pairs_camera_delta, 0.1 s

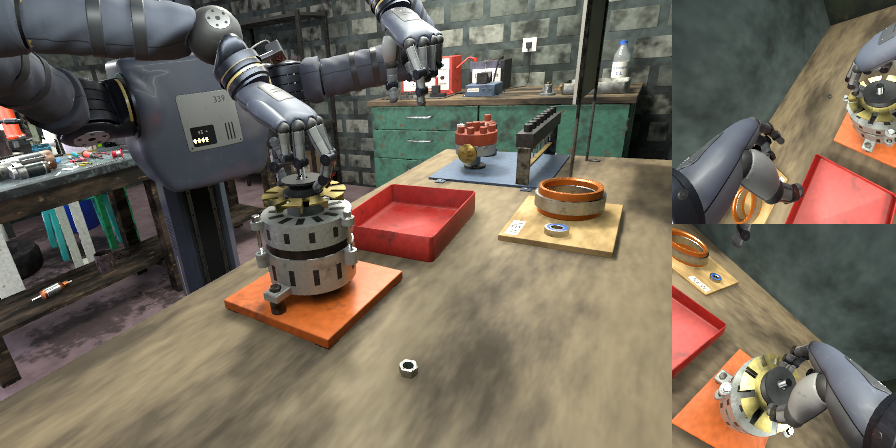R -48 -64 592, 9 92 37, 85 12 -52, 53, tips 15 12 124, 24 80 125, 6 80 125, -10 41 66, -22 39 59. L 115 -207 681, 9 92 37, -40 -31 86, 45, tips 15 -6 125, 15 -87 125, 6 -44 74, -10 -40 66, -21 -39 60. Camera 345, -9 -92 -37

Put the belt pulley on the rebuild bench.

R: position x=+0 y=+0 z=+0 grip=-17 thumb thumb_x=+1 thumb_y=+23 thumb_z=-4 index index_x=-1 index_y=-10 index_z=-1 middle middle_x=+0 middle_y=-11 middle_z=-3 ring ring_x=+0 ring_y=+0 ring_z=-3 little little_x=+1 little_y=+1 little_z=-3 | L: position x=+0 y=+0 z=+0 thumb thumb_x=+0 thumb_y=+0 thumb_z=+0 index index_x=+0 index_y=+0 index_z=+0 middle middle_x=+0 middle_y=+0 middle_z=+0 ring ring_x=+0 ring_y=-1 ring_z=+0 little little_x=+1 little_y=+0 little_z=+0
